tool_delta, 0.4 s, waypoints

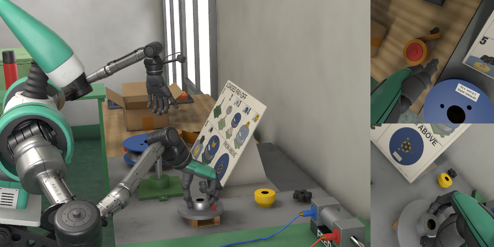R 20 581 1296, 1 100 -1, 91 0 42, 41, tips 15 15 124, 24 72 125, 5 72 125, -10 40 60, -21 40 54. L -114 466 1820, -14 82 -55, -20 -57 -80, 0, tips 64 -96 80, 23 -80 105, 5 -84 111, -13 -78 106, -31 -68 91. Base. Camera 629, -1 27 96, 100 4 0

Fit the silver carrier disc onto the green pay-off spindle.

R504500485500500500485t504535490i497479494m500483494r500501498l500501498 L500500500t500500500i500500500m500500499r500500501l500500500 B500500500
